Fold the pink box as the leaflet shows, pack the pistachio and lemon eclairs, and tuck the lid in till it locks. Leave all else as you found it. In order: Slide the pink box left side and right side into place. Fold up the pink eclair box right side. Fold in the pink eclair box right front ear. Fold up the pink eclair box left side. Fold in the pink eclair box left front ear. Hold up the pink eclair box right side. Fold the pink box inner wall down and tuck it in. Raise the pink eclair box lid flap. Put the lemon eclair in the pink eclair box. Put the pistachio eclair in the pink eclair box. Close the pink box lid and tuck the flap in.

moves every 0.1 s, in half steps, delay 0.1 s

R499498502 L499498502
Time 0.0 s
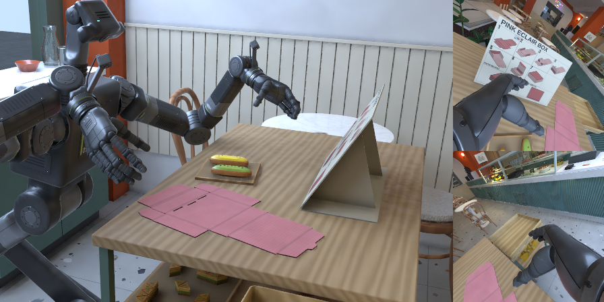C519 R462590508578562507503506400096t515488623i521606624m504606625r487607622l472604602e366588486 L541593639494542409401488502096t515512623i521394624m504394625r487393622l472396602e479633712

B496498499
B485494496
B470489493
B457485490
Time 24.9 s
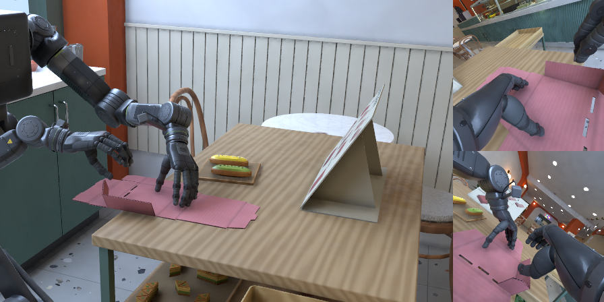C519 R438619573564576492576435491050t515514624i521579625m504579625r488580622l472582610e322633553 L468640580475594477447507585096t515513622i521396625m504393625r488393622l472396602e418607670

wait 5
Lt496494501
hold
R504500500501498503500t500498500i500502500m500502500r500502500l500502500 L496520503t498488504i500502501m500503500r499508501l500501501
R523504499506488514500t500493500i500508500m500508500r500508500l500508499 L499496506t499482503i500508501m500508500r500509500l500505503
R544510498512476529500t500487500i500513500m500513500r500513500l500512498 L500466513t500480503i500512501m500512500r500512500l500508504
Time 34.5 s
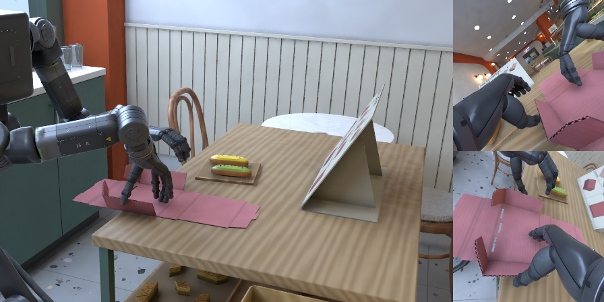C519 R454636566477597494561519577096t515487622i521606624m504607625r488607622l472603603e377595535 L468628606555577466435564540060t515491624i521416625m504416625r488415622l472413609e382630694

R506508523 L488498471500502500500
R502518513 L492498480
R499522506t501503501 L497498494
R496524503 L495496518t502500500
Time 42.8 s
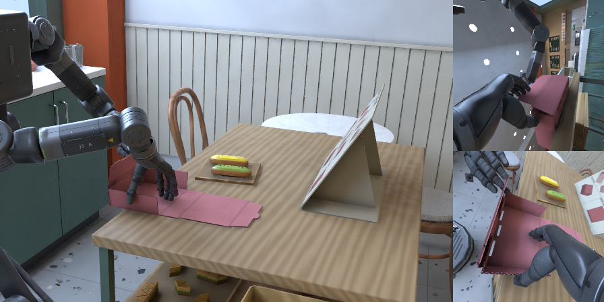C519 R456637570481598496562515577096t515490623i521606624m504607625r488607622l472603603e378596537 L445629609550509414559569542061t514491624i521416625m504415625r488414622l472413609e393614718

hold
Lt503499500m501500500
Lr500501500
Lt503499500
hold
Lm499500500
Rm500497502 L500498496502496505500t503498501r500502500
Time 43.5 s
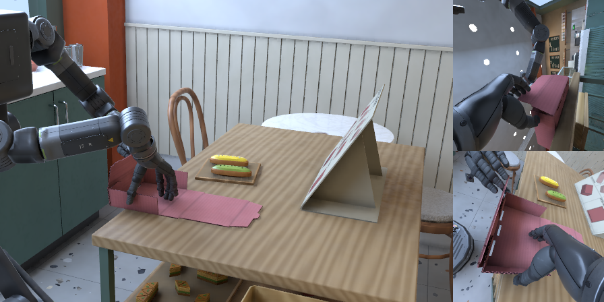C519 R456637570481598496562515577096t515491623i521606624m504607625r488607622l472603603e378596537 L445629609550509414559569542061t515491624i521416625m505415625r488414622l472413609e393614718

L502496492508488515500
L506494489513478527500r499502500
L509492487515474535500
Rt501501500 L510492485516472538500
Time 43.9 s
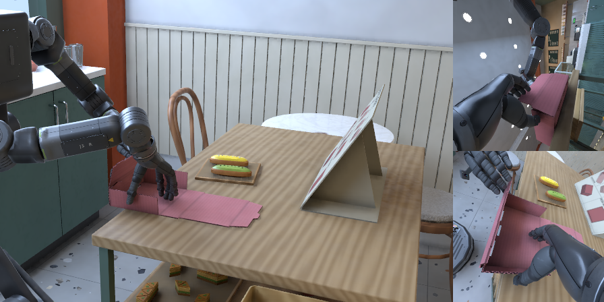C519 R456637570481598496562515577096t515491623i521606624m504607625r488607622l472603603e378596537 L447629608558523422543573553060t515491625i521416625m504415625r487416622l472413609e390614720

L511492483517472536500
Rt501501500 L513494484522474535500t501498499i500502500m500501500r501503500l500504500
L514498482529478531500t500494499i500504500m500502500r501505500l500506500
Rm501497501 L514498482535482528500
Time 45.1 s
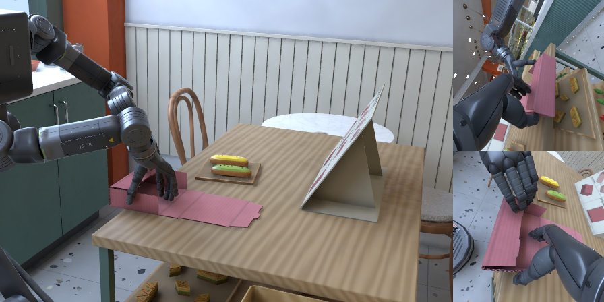C519 R456638570481598496562515577096t516490623i521606624m504606625r488607622l472603603e378596537 L451631604544586473493533594052t515487624i520420625m504420625r488424622l472422609e414597715

L514504512503508549500t500502500i501497500m500496500r500491500l500491500
L513502514500504547500t500504500i501497500l500492501
L508502511501498541500i501498500l501495500
L504502509501486532500l500498500
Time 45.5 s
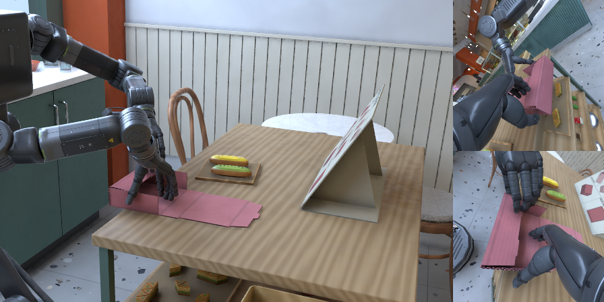C519 R456638570481598496562515577096t515487622i521606624m505606625r488607622l472603603e377596537 L452631606511596473486529595060t515490624i521414625m504416625r488416622l473415609e420589715

L497502505504470518500i500502500
Rt500502501 L491502504505456507500
L488502501505452503500i499502500
L487500495503450504500i500503500m500502500
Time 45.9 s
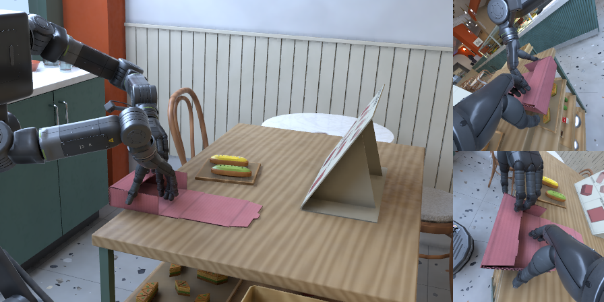C519 R456638570481598496562515577096t515488623i521606624m505606625r488607622l472603603e377596537 L450631607508597477465525590062t515491624i521414625m504414625r488415622l472413609e418592715

L485500485501450507500
Rt500499500 L483500477497450510500m500503500
L481502472495452513500
Rm500498502 L479502466496454512500
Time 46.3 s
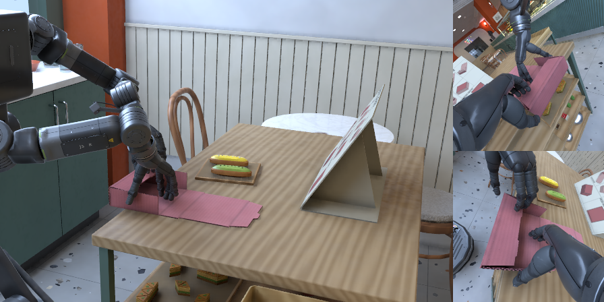C519 R456638570481598496562515577096t515488623i521606624m504606625r488607622l472603603e377596537 L447631604510597479436523574060t515491624i521417625m504415625r488415622l472413609e415602709

L478502461499456511500i500499500
L477502454501458507500m501502501
L480502453502460505500
Rm500498502 L481500458503468504500
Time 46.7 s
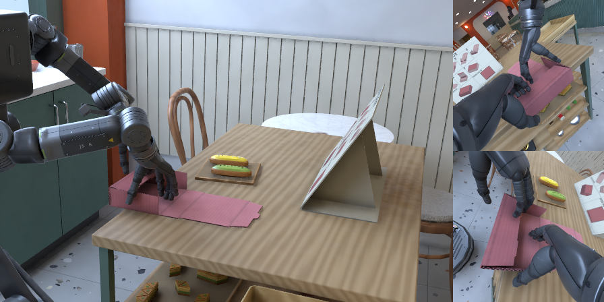C519 R456637570481598496562515577096t515488623i521606624m504606625r488607622l472603603e377596537 L443631597510598480416519552060t515491624i521416625m504416625r488415622l472413609e413611694

L487500473503480504500
hold
Rm499498502
hold
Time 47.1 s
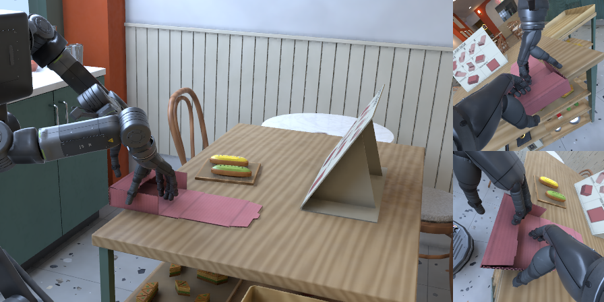C519 R456637570481598497562515577096t515488623i521606624m504606626r488607622l472603603e377596537 L441631593511598483410517541060t515491624i521416625m504416626r488415622l472413609e412613687

Rm499498501 L501504498500502500500
hold
hold
Lm500502499
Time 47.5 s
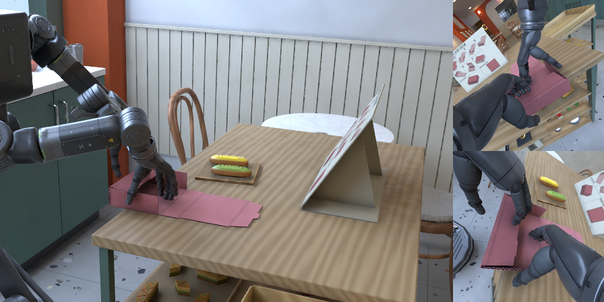C519 R456638570481598497562515577096t515488623i521606624m504606625r488607622l472603603e377596537 L441631593511598483411517542060t515491624i521416625m504416626r488415622l472413609e412613687

hold
L502502496500498504500t500495500i500505500m500506500r500505500l500505500
L502504492499492511500t500489500m500510500r500510500l500511500
L504504488498488517500t500495500i500505500r500505500l500505500
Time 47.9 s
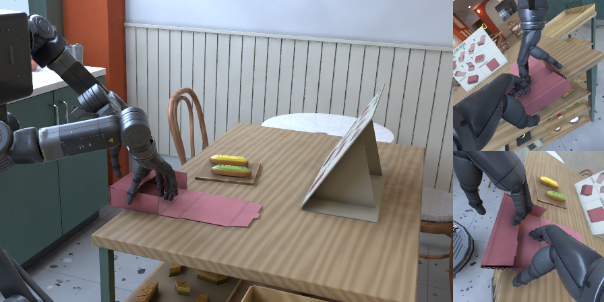C519 R456638570481598497562515577096t515488623i521606624m504606625r488607622l472603603e377596537 L442631592508598483409514538049t515484624i521420625m504420625r488422622l472421609e412613686

L502510488497488519500t500496500i500505500m500505500r500505500l500505500
Rm500499502 L502512492497490514500t500497500i500505500m500505500l500502500
L498516495498494508500t500498500i500501500m500501500
L497518496t501487498i499506499m500505499
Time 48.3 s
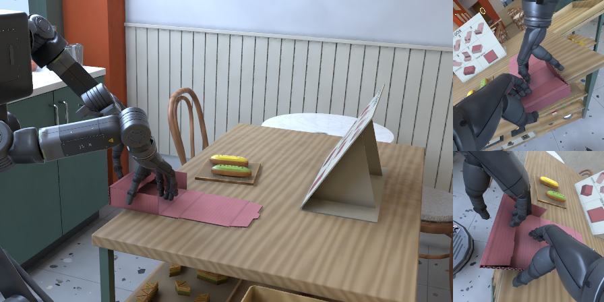C519 R456637570481598497562515577096t515488623i521606624m504606625r488607622l472603603e377596537 L442632591502598481406508533043t515481624i521425625m504423625r488424622l472423609e412614683

L496518498t501490498i499504499m500504499r500502499l500503500
L496518498t500497499i500502500m500502500
Rm500498501 L498518499t499507501i500498501m500502501r500501500l500499500e500500504
L499518497m500502501l500498500
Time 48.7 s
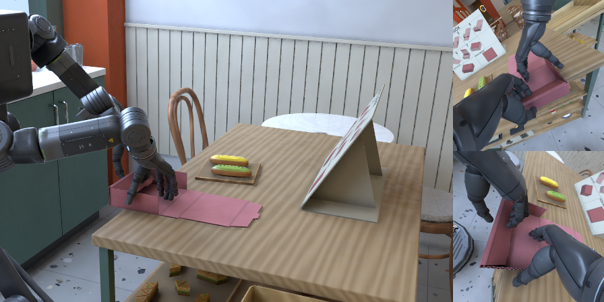C519 R456637570481598497562515577096t515488623i521606624m504606626r488607622l472603603e377596537 L441635591501598481406507533035t516475623i521427625m504424625r488426621l472425609e411614683

L501518498m501503501
L503518499m501504500
L503518499
L503516499499500502500
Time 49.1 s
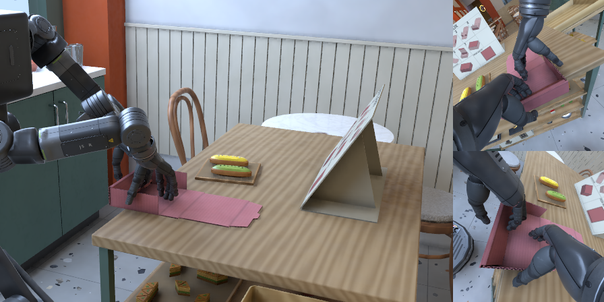C519 R456638570481598497562515577096t515488623i521606624m504606625r488607622l472603603e377596537 L442638591501598481406507533039t515480624i521426625m505426625r488426622l473424609e411615684

L501512498r499500500
L500508500
L500506500m499502500
hold
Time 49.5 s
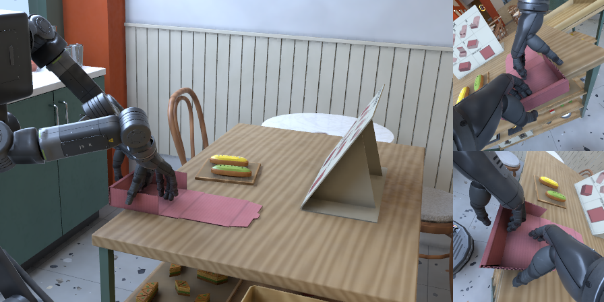C519 R456638570481598497562515577096t515488623i521606624m504606625r488607622l472603603e377596537 L442638591501598481406507533039t515480624i521426625m504426625r487425622l473424609e410615684

hold
hold
Lt500496500i500505500m500501500r501505500l500504500
Lm500501500l500505500
Lt500496500i500502500m501500500r501500500l500505500
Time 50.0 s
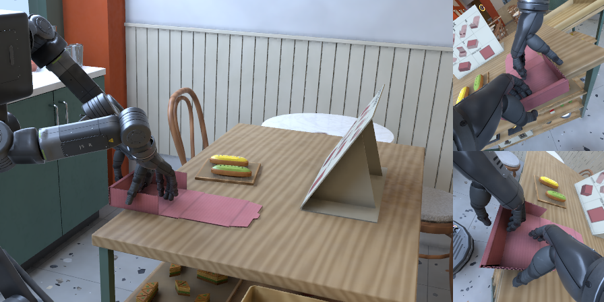C519 R456638570481598497562515577096t515488623i521606624m504606625r488607622l472603603e377596537 L442639591501598481406507533035t515477624i521429626m504427625r487427622l473427609e410615684

Lt500497500i500499500m500499500r500499500l500505500
Lt500497500l500505500
Lt500497500l500505500
Lt500497500l500501500
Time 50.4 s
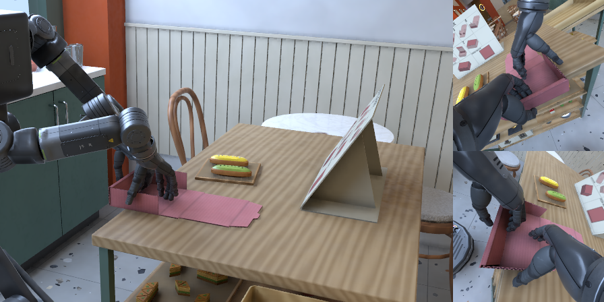C519 R456638570481598497562515577096t515488623i521606624m504606625r488607622l472603603e377596537 L442639591501598481406507533032t515474624i521427626m504426625r488426622l472432609e410615684

Lt500497500
Lt500497500
Rm499499502 Lt500497500
Lt500497500
Lt500497500
Lt500499499i500504499m500501500r500501500l500499500
Lt501485495i500511498m500505499r500503499
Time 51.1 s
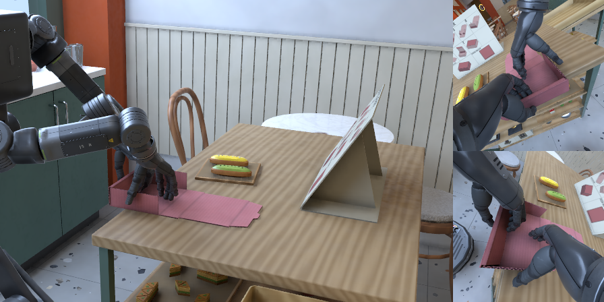C519 R456637570481598497562515577096t515488623i521606624m504606625r488607622l472603603e377596537 L442639591501598481406507533028t515469624i521427626m504425625r487426622l473431609e410615684

L500502500t503472488i500518495m500509497r500505499
L497502501t504467485i499520494m500510497r500506499l500501500
hold
Rm500498501 Li499518494m500507498r500504499l500502500
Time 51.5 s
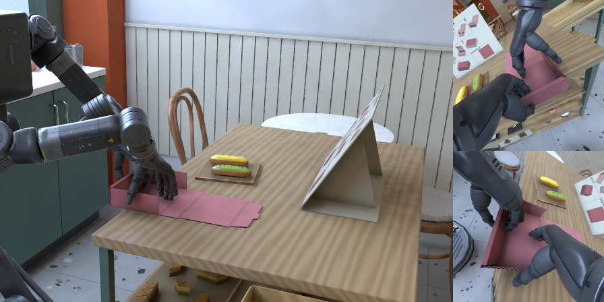C519 R455637570481598497562515577096t515488623i521606624m504607625r488607622l472603603e377596537 L441639591500598481406507533018t515464622i520432625m504430624r487430621l473431609e410615684

L500500500499498497500t504471486m501508498l500502500
L499500502496496486500l500502500
L496500503491494475500
L496500503488494467500
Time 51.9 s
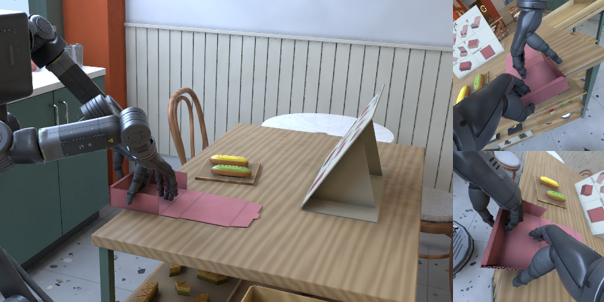C519 R456638570481598497562515577096t515488623i521606624m504607625r488607622l472603603e377596537 L441639591509597478406515531016t515463622i520433625m504431624r487430621l473432610e408617686

L496500503488492464500
L497500501487492461500t504473487m500506498r501504499
L500500500487492466500l500503499
L503498499492496477500t504476488i500515495r500504500l500504499
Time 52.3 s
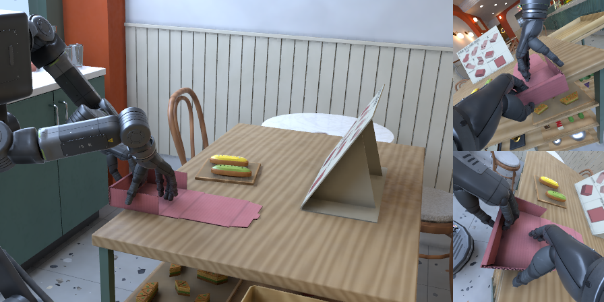C519 R455638570481598496562515577096t515488623i521606624m503607625r488607622l472603603e377596537 L440640591531590471411539525010t515459621i520436624m505434624r488433620l473431610e401621690

Rm501497502 Ll500505499
Lt503477489
Lr500504499
hold
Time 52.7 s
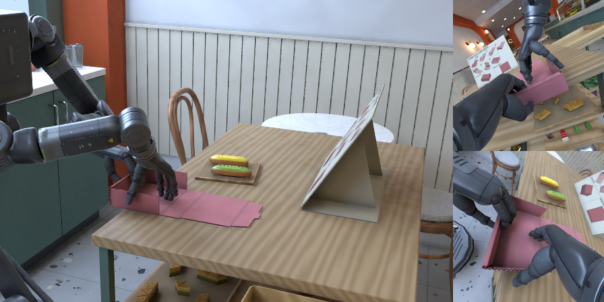C519 R456638570481598496562515577096t515488623i521606624m503607625r488607622l472603603e377596537 L440640591534589470413542525009t516459621i521436624m505435624r487434621l473431609e400621690

Rm501496502 L507494499498496499500t503479491i500512496m500502500l501503500
Rm502496502 L509490500502498508500t502486495i500508497m500499500e515490492
L512486499508500520500t501492497i500505498m500498500r500502500e528484486
L513482498512502529500t500496499i500503499m499497500r500501500l500502500e535478480
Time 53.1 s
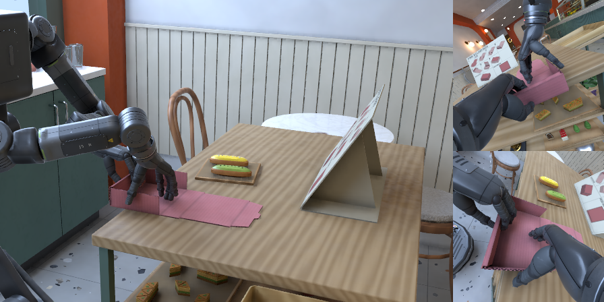C519 R456637570481598496562515577096t515488623i521606624m504607625r488607622l472603603e378596537 L440639591528592472410535526011t516461622i521437624m504434624r487435621l473432609e403620689

L513480498511504531500t500497499i500501500m500497501l499502500
L508484498507504522500t500495499l499500500
Rm501496503 L504490500503502511500t500493498
Lt501489496i500503499m500503499r500501500l500501500
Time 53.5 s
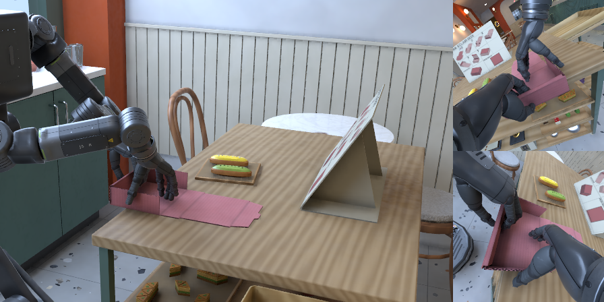C519 R456637570481598497562515577096t515488623i521606624m504607625r488607622l472603603e377596537 L441637591513596477407520530016t515464623i521436625m504431625r487435621l473433609e407617687

Lt501490497m500503500r500501500l500501500
Rm501496502 Lt501491497m500502500
Ll500501500
Lt502481492i499509497m500503499r501503499
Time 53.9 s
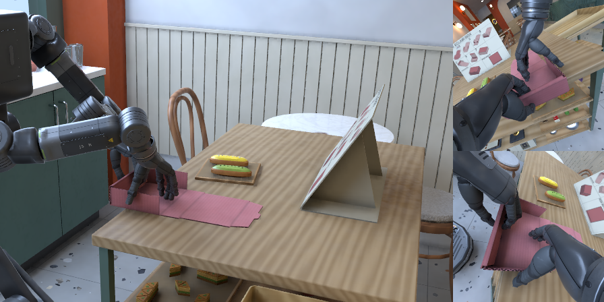C519 R456637570481598497562514577096t515488623i521606624m504607626r488607622l472603603e377596537 L441637591513596477407520530014t515464623i521436624m504434624r487435621l473434609e407617686

Rm501496501 Lt504469485i499516495m500506498r501505499l500502500
Lt504469484i499516494
Lt504469484i499516494m500505498l500502500
L505500498502500508500i499517494m500505498r500505499l500503499
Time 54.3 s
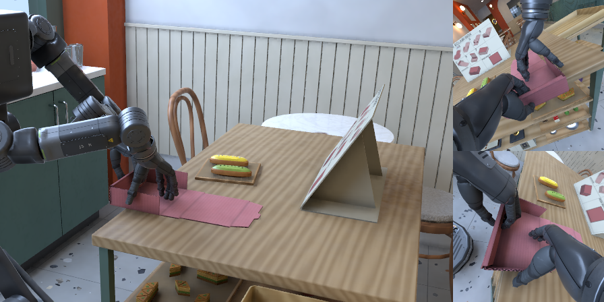C519 R456637570481598497562515577096t515488623i521606624m504607625r488607622l472603603e377596537 L441637591513596477407520530009t515461623i520438624m504436624r488436621l472435609e407617686

L508502498508502520500i500517494
L508504498511504531500
L508504498512506533500t504468484
Rm501495502 L505504498509506525500
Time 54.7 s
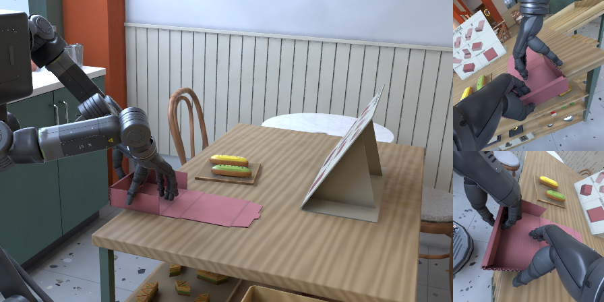C519 R456638570481598496562515577096t515488623i521606624m504607625r488607622l472603603e377596537 L441638591497598482406503533009t515462623i521439624m504437623r488438621l473438608e410615683

hold
L503504499502500505500t505467483i499514495m500502500
hold
L500504500501500503500
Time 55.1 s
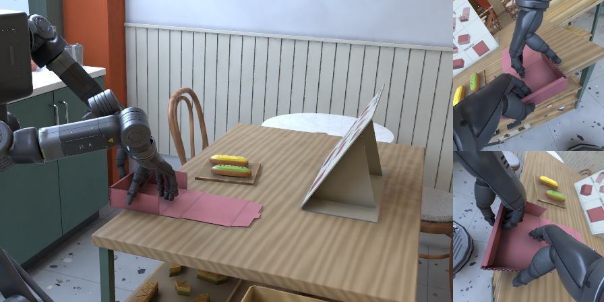C519 R456638570481598496562515577096t515488623i521606624m504607625r488607622l472603603e377596537 L441638591491598484406497534010t516463624i521439624m504438623r488438621l473438608e411614682

hold
hold
hold
hold
hold
hold
hold
hold
hold
Lt504466482
hold
hold
hold
hold
hold
Rm501494502
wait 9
Rm502494502
hold
hold
Lt504466481m500501500
hold
hold
hold
hold
hold
L500504500497498489500
L497504501493494478500
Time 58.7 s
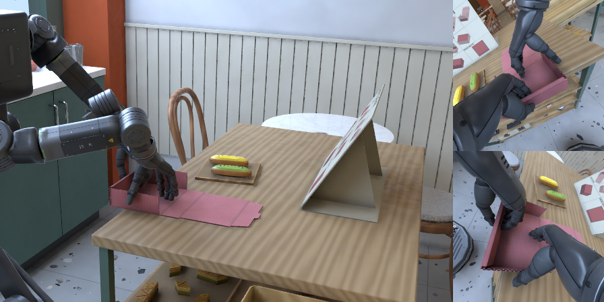C519 R456638570481598496562515577096t515488623i521606624m504606625r488607622l472603603e378596537 L441638591493598484406499534010t515463623i521439624m504437623r488438621l473438608e411614683

L496504500490492472500
Rm501494503 L496504500488492471500
L496504498489494469500e479516518
L496504498489494469500t505468483r500505498
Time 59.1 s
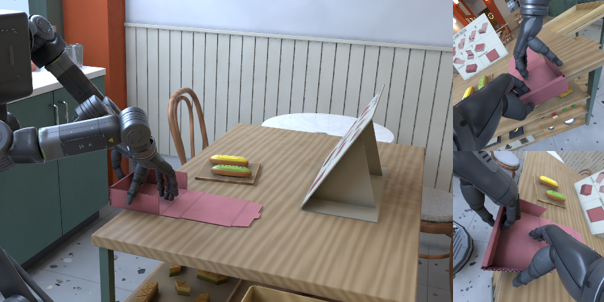C519 R456637570481598496562515577096t515488623i521606624m503606626r488607622l472603603e377596537 L441638591516596476407523529007t515460622i521439624m504437624r488437622l472436609e406618686

L498504499489492469500t505469483i499515494m500502499
L499504497489492469500t505470484l501503500
Rm502495502 L502502496493494478500
Rm502494501 Lt505472485m500502500l501505499
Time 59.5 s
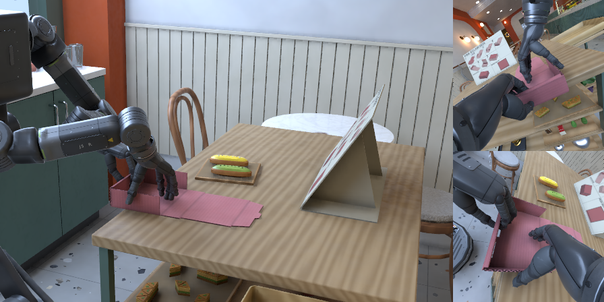C519 R456637570481598496563515577096t515488623i521606624m503607626r488607622l472603603e377596537 L440638591532591472411539524005t515458622i520439624m504437623r487438621l472433609e402621688

Rm503494501
Li500515494
hold
Lt504473485
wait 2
Rm503494502 L507500499503498506500
L510500498506500519500t504473486
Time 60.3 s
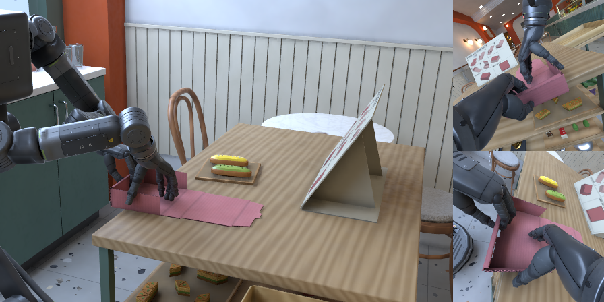C519 R456638570481598496563515577096t515487623i521606624m503607625r488607622l472603603e378596537 L440638591528592472410535526005t515458621i520439624m504438624r487438621l472435609e402620688

L510500498508502527500e526484485
Rm503493502 L511500497511502531500
L513502498511504531500
L511502497511504531500
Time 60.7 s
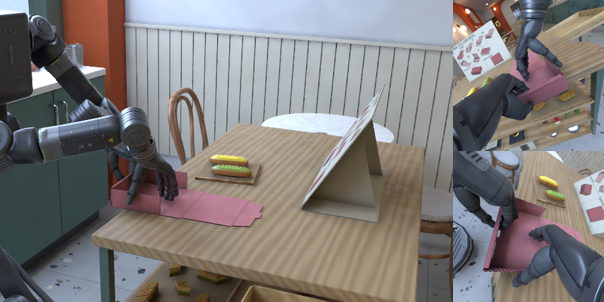C519 R456638570481598496563515576096t515487623i521606624m503607625r488607622l472603603e378596537 L440638591508597478406515530004t515458622i520440624m504438624r487439620l473438608e407617685

Rm504493502 L511504497511504531500
L511504497511504531500
L510504498508504523500
Ll500499501
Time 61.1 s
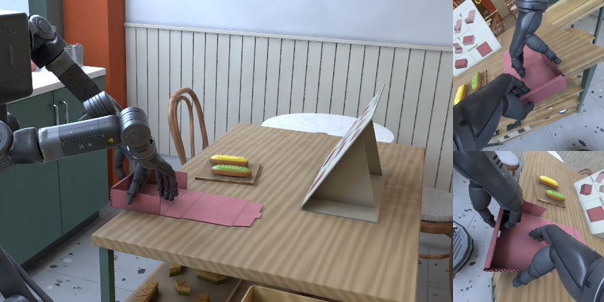C519 R456638570481598496563515577096t515487623i521606624m505606625r488607622l472603603e378596537 L441638590491598484406497533005t515459622i520441623m504439624r487440620l473439608e411615681

Rm502494503 Li500513495
Lr500502500
Lt504472485l500499500
Rm501495502
Lr500503499
hold
Rm501495502 Ll500501500
L504506500501500503500
Rm500496501 L505506498503502511500
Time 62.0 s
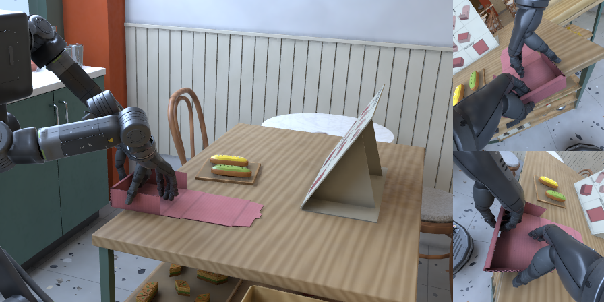C519 R456637570481598496562515577096t515488623i521606624m505605626r488607622l472603603e378596537 L441638591490598484406496533005t515459622i521441624m504439624r487440620l473438609e411614681

L505506498507504517500l499499500
L505506498509504521500
L505506498508504523500
L505506498508504523500
